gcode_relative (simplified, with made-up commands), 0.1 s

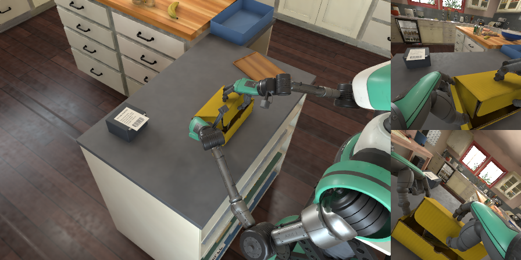R 542 -93 984, 34 6 -94, 93 15 35, 48, tips 15 15 125, 24 78 126, 6 77 125, -10 41 63, -21 39 57. L 569 32 944, 2 -67 -74, -100 -3 0, 55, tips 17 1 124, 15 -95 126, 6 -44 74, -10 -40 66, -21 -39 59. Base. Camera 125 715 1871, 39 -52 -76, -81 -59 0

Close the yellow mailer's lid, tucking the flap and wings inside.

T1 G91 G1 X-0.6 Y0.0 Z-0.8 A0.0 B0.0 C0.0 S46.5
T1 M100 (ring) 0.0 -0.3 1.0
T2 G91 G1 X-0.3 Y-0.3 Z0.2 A0.0 B0.0 C0.0 S35.0
T2 M100 (thumb) 1.6 -7.6 0.5
T2 M100 (index) 0.2 6.9 0.5
T2 M100 (middle) 0.0 0.0 -1.6
T2 M100 (ring) 0.0 0.0 -1.0
T2 M100 (little) 0.4 0.0 -1.5
